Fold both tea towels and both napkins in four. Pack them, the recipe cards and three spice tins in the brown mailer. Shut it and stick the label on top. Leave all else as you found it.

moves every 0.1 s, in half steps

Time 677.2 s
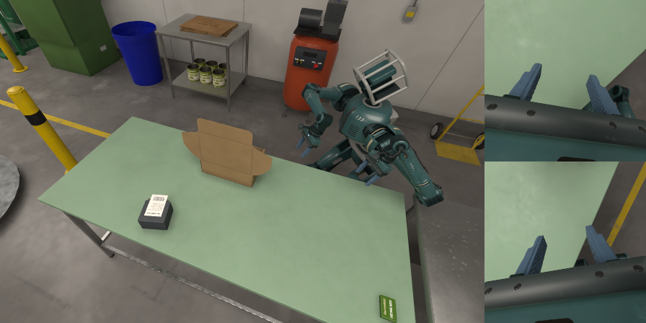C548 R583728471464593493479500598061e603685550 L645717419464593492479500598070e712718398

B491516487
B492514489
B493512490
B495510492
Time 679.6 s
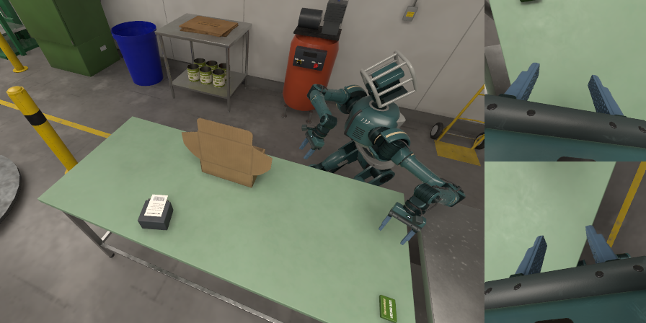C548 R586728469463593494483500599061e611685547 L657729352470589466425500566076e734716398

L488528407497474503500
L486530405499474503500e464496483
L484532406498476501500
L481534405496476501500
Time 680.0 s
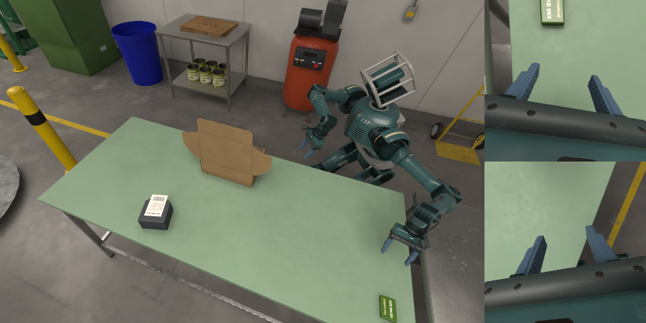C548 R586728469463593494483500599061e611685547 L655736332476589461415500552076e726714394

L478536408496476501500
L476538409497476503500
L474536414497478503500
L475532424498480501500
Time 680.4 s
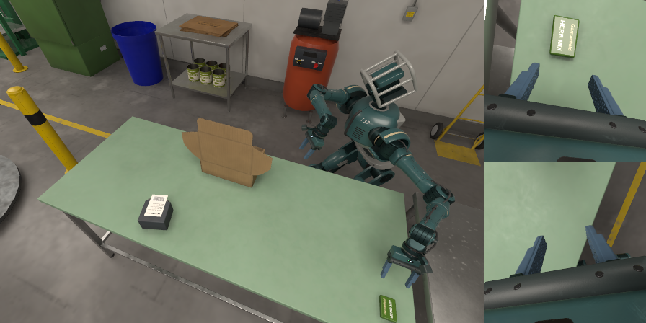C548 R586728469463593494483500599061e611685547 L651743314482588456407500537076e714711390

L478524442498484501500
L481520458498488501500
L489510476
hold
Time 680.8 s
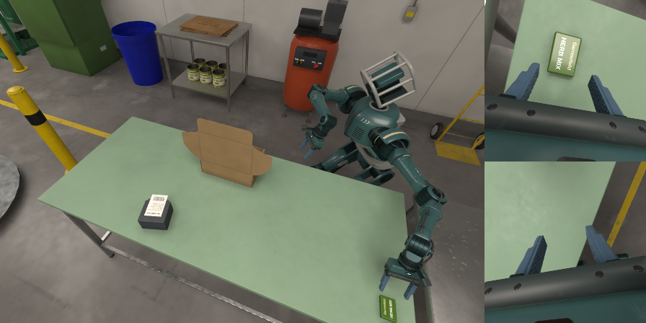C548 R586728469463593494483500599061e611685547 L649747306486588454405500531076e704710388

hold
hold
L495510493498500501496
L494522483
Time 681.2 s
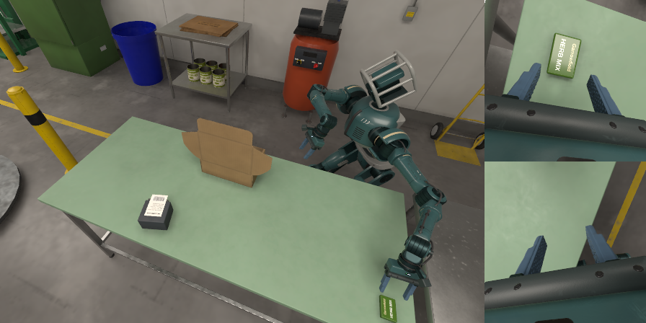C548 R586728469463593494483500599061e611685547 L648748305485587454405500531072e704710388

L493528479
L495526479
L493524479
L495524480
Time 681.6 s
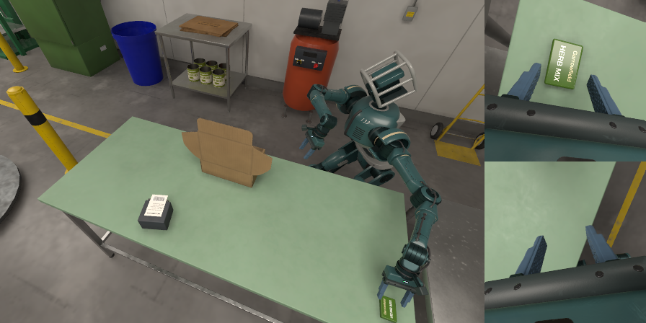C548 R586728469463593494483500599061e611685547 L647753301485587454405500531072e698710388

L496516489500502500500
L501506496
hold
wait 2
L499504498
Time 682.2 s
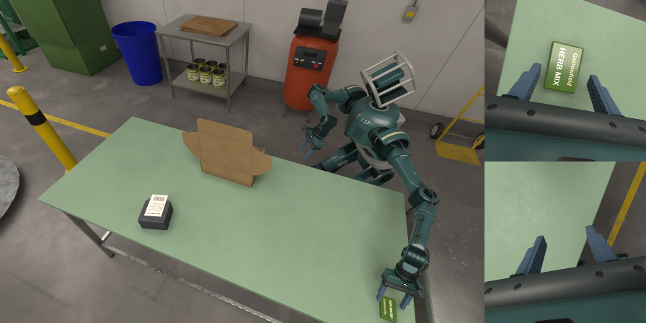C548 R586728469463593494483500599061e611685547 L647755300485587454405500531072e696711388

L498508494
L498512494
L498512494
L498510494
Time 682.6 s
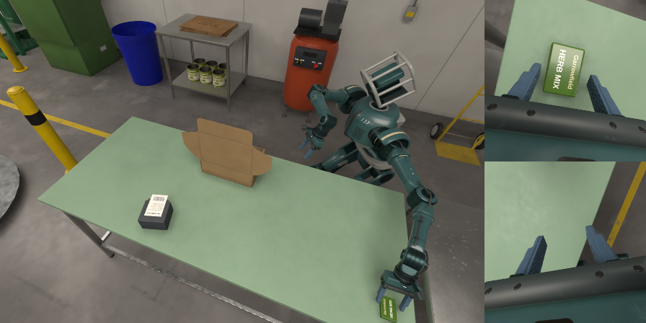C548 R586728469463593494483500599061e611685547 L647757298485587454405500531072e695711388

L498510494
L499510496
L499512496
L499510496
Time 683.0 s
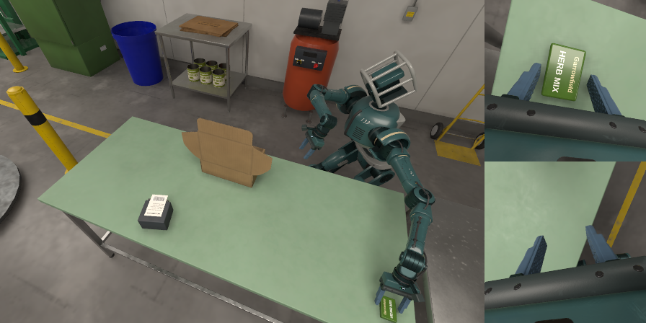C548 R586728469463593494483500599061e611685547 L646759298485587454405500531072e693711388

L499510496
hold
hold
L498500501
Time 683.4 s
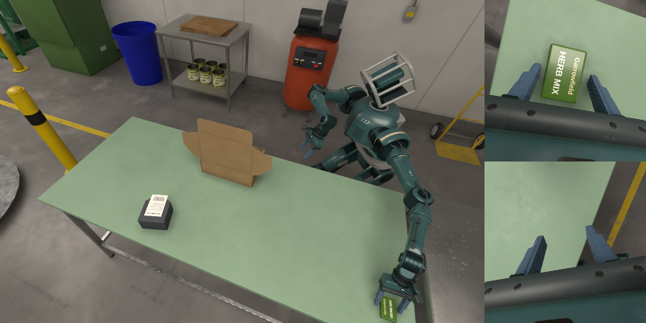C548 R586728469463593494483500599061e611685547 L646760297485587454405500531072e692712388

hold
hold
L500500500502500499460
L500500500502500499460
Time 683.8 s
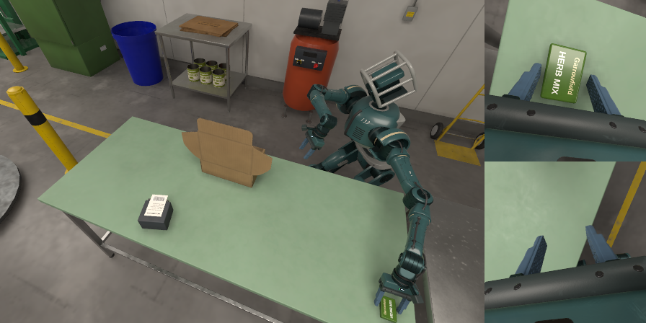C548 R586728469463593494483500599061e611685547 L646760297485588454405500531066e691712388

L500500500500500500460
L502500499500500500460
L502500499500500500490
L500500500500500500490
L500500500500500500490
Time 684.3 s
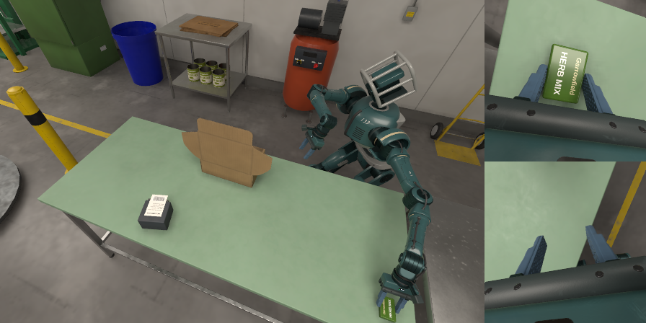C548 R586728469463593494483500599061e611685547 L646760297485588454405500531054e691712388

hold
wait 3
R499496526 L500494500
R498490554 L501488502
R495482582 L502478506
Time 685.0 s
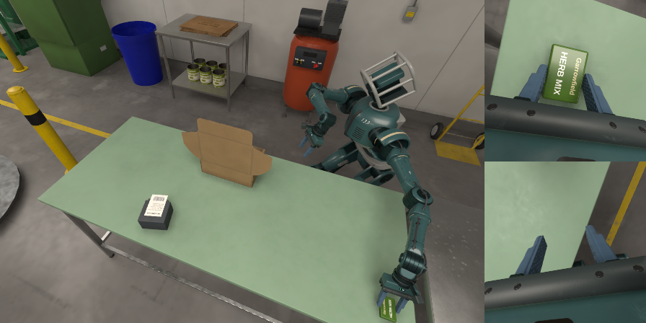C548 R586727474463593494483500599061e609684552 L646759297485588454405500532054e691711388

R493480596 L503474508
R493482600 L503472509
R493484594501504497500 L503470514498506501500
R494486587502510493500 L504470522498518501500
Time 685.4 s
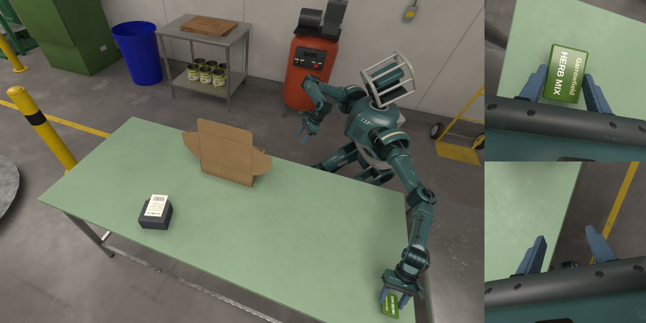C548 R584724493463593494484500599061e605682571 L647753299484588454406500533054e695710388

R494486580500516487500 L503468533500530500500
R495488576499520485500 L501468546500536500500
R494490574499520485500 L503466556500536500500
R495490572500520487500 L505464568500536500500
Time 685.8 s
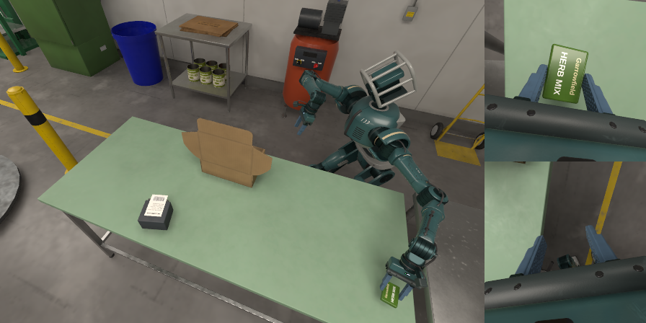C548 R583721509471596497497502600061e605683585 L647747308474587458416501554054e708710389

R494490568500520487500 L504464577502538499500e562512512
R495490563500520487500e510496545 L504466583502538499500e556516514
R494490561499518485500e517482547 L503468588502538499500
R496490561499520485500e516484545 L502468590501538502500
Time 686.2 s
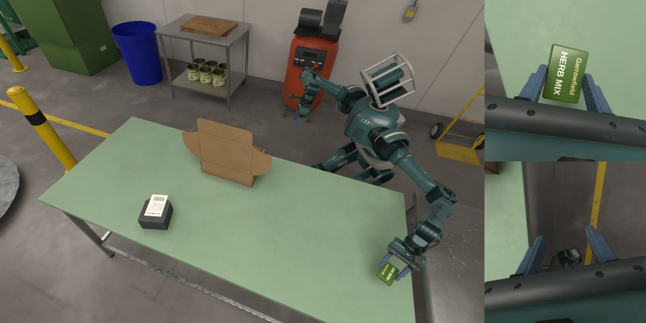C548 R582719523480598500511502599061e607682595 L647739325464587467433500574054e720713392

R495492559500520487500e514496540 L503472592502538499500
R496492554500520487500e513498536 L500474591502536499500
R498492554500520487500e515494537 L498476590502536499500
R500492553497520486500e520490538 L494480587500538500500
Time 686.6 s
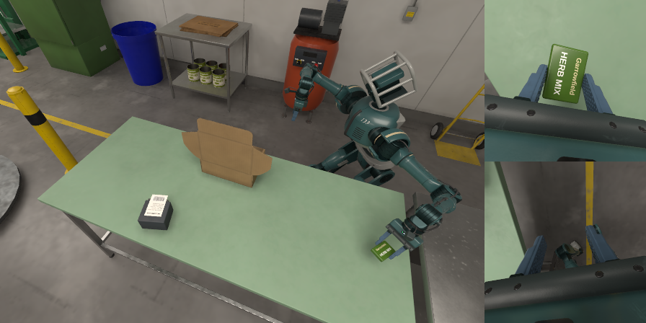C548 R581717535490599502525501597061e610681603 L647734344457587477454500589054e728715395

R498492549495522487500e520494540 L489482589500538500500
R498492547493522487500 L484484593502538499500
R498492547492522490500 L479484596502538499500
R499492545492524490500 L476486600502538499500
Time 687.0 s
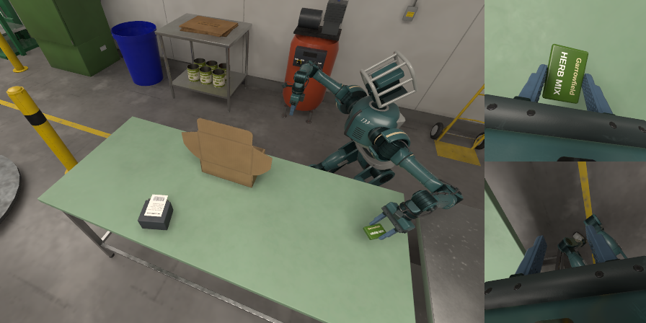C548 R581716545498600498540502592061e613681612 L644730362453587490480501598054e731716396

R498492543492524488500 L473486603502538499500
R499492540493522487500 L469486604502538499500
R499494539494520489500 L469488598500534500500
R500496525495514493500 L480492562500522500500
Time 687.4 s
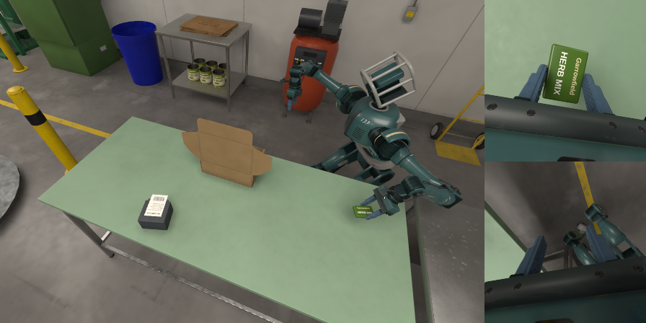C548 R580714554506600493555503584061e616683618 L638728383452588502506501600054e729715395

L492496524
L499500503
Le496504499
hold
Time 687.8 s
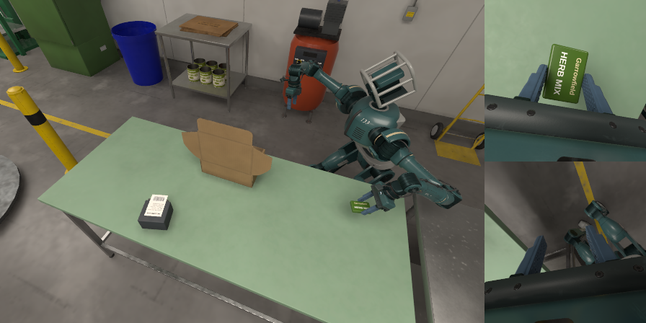C548 R580714555507599492557503582061e616684619 L637727386452588504509500600054e728716395

hold
hold
R499498515497510497500 L485496541500514500500
R500494530495518491500 L470490585500530500500
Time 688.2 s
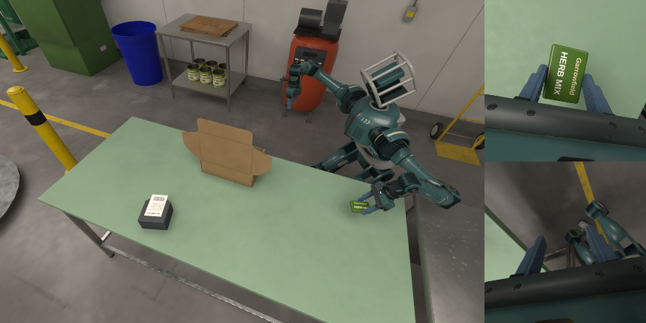C548 R580714556507599491559503581061e617684620 L636727389452588506513500599054e727716394

R499494540492522488500 L463488606500538500500
R501494538492524488500 L464490602500538500500
R503494533492524488500 L464494595502538499500
R502494531492524488460 L467494592502536499500
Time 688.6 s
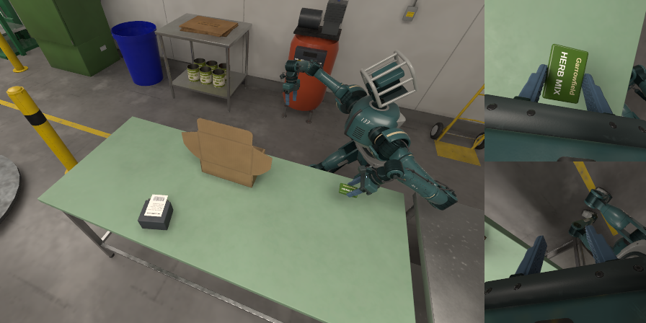C548 R581712564513598484572502570061e620686625 L628725410456588518539500592054e718712391

R502496531490524491460 L469496587502534499500
R502496531489528493460 L472496582501534502500
R502496529487530494460 L472498578501532502500
R501498527485532495460 L472498576500532500500
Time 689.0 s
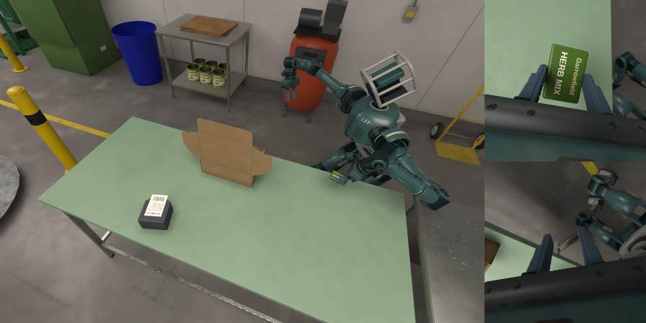C548 R581712570515595473584502554035e624689632 L621724427461588529560500580054e706709389

R499498528484532497466 L472496576500530500500
R499496528484534497500 L473496573500530500500
R501496527484534497500 L473498573500530500500
R500496525484532497500 L472498571502532499500
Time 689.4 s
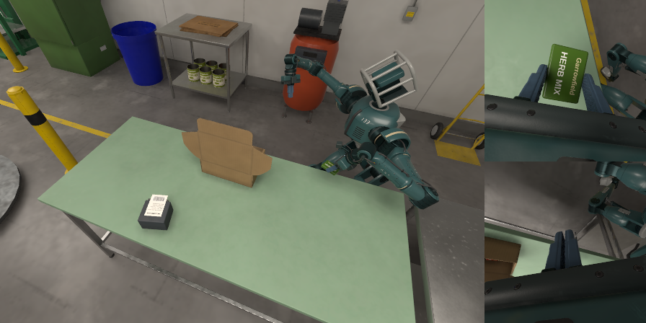C548 R581711576509591460595505532000e631693639 L615724443469588536576500565054e692706388

R500498525484532497500 L471498569502532499500e433482509
R500496523484532497500 L473498567501530502500e433478515
R500496523483534495500e539516527 L474498564501530502500
R500496523483534495500e541514526 L473498562500530500500
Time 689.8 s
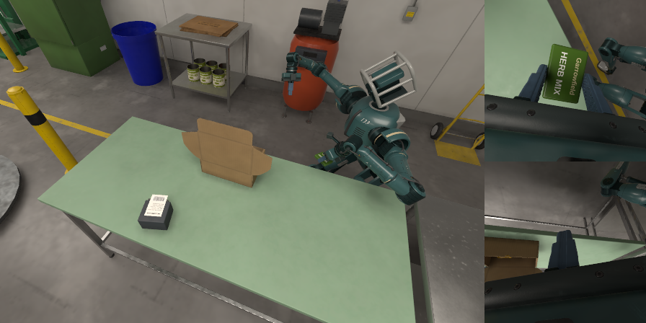C548 R581710581500586449600505508000e638697645 L609723457477587543588500547054e677702391

R502498523484532497500 L473498561500530500500
R502498523484532497500 L472500559500530500500
R500498519486530496500 L476498551501528502500
R502498516488528496500 L478498546501526502500
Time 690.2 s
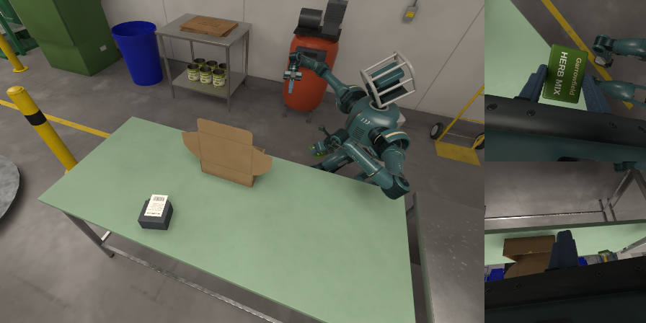C548 R581710586489580441599502484000e646701649 L603723469487588547596500526054e663700396

R500498513490520497500 L482498534500520500500
R501498510491514499500 L487500524500514500500
R499500504496508499500 L494500513
R501500502
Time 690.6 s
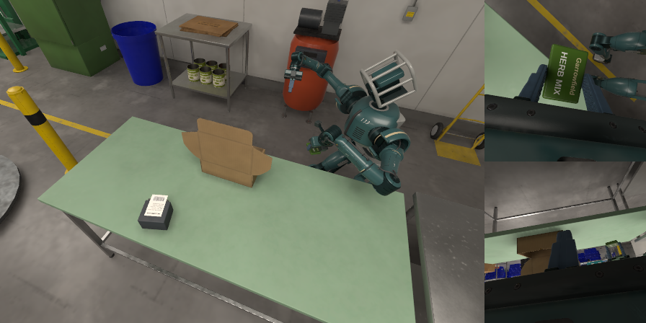C548 R581710588483576438596500473000e650704651 L601723474492588548599500516054e656699400

hold
hold
hold
B501498502
B502496504
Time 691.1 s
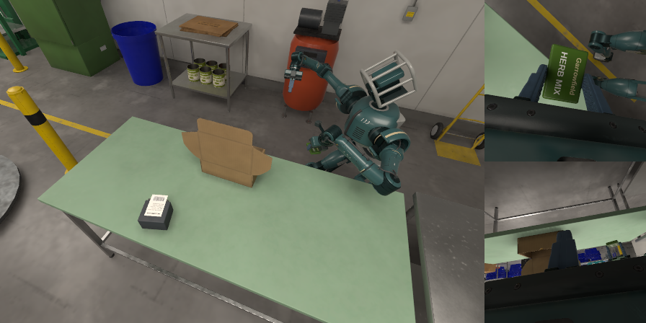C548 R581709588483577438596500473000e650703651 L601723475492588548599500517054e656699400

B503493506
B504491508
B506489511
B507487513
